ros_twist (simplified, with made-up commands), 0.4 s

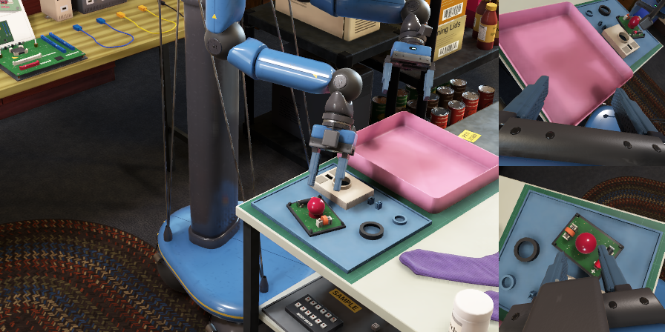R 404 -343 79, 11 -60 -80, -98 -18 0, 48. L 431 60 133, 25 -74 -62, -91 -41 13, 94. Base. Camera 1014 -1709 1093, -42 72 -55, 86 51 0

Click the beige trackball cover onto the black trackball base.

right_twist: {linear: {x: 0.008, y: 0.171, z: -0.026}, angular: {x: 0.01, y: -0.02, z: -0.40}}
right_gripper: {position: 0.064}
left_twist: {linear: {x: 0.000, y: 0.000, z: 0.000}, angular: {x: 0.00, y: 0.00, z: 0.00}}
left_gripper: {position: 0.094}
cmd_vel: {linear: {x: 0.000, y: 0.000}, angular: {z: 0.000}}
